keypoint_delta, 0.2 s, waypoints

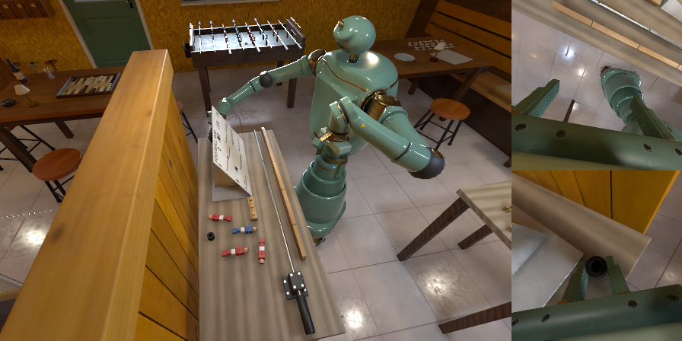R -272 907 1098, -40 73 -56, -82 0 58, 29. L 250 592 577, 0 100 0, -34 0 94, 110. Base. Camera 926, -1 74 68, 100 1 0

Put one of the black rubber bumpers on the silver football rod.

R500501500476499516523500482 L500500500
